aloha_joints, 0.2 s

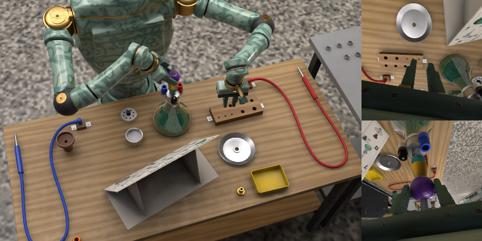R joints 84 12 -71 122 102 -90 -140, 325 114 313, -2 61 -79, -100 -5 -1, 49. L joints 81 60 -64 111 130 -128 -96, 462 304 252, 0 0 -100, -18 -98 0, 22. Torso joints 289. Base. Camera 1387 -223 1719, -51 19 -84, 30 95 3
[1.411, 1.039, -1.122, 1.940, 2.275, -2.236, -1.667, 0.20, 1.469, 0.204, -1.233, 2.137, 1.786, -1.565, -2.443, 0.44, 0.289, 0.000, 0.000, 0.000]

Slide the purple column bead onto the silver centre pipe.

[1.412, 1.038, -1.122, 1.940, 2.276, -2.236, -1.667, 0.20, 1.468, 0.202, -1.234, 2.135, 1.786, -1.564, -2.443, 0.58, 0.289, 0.000, 0.000, 0.000]
